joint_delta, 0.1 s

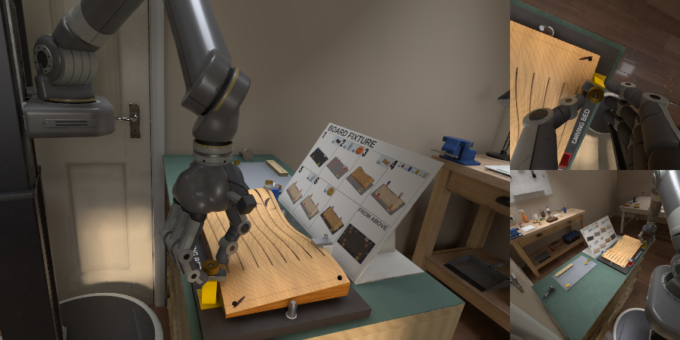R joints 54 49 -26 90 11 55 68, 245 -581 95, 0 0 -100, -99 -12 0, 34, tips 0 -30 176, 30 27 178, 0 27 178, -30 27 178. Torso joints 855. Base. Camera 71 -995 407, 49 81 -32, 87 -49 9

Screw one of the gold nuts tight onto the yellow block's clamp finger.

R553485570499434485312499t500500501i500500500m500500500r500500500 B500500500
